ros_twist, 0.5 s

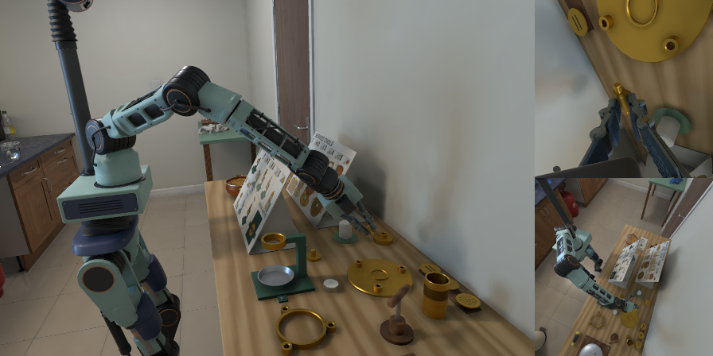R 730 -262 103, 63 18 -75, -77 11 -62, 14. Base. Camera 290 -1101 565, 17 93 -31, 98 -20 -6

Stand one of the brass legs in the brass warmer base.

twist: {linear: {x: 0.021, y: -0.032, z: 0.009}, angular: {x: -0.49, y: -0.24, z: 0.46}}
gripper: {position: 0.000}
cmd_vel: {linear: {x: 0.000, y: 0.000}, angular: {z: 0.000}}
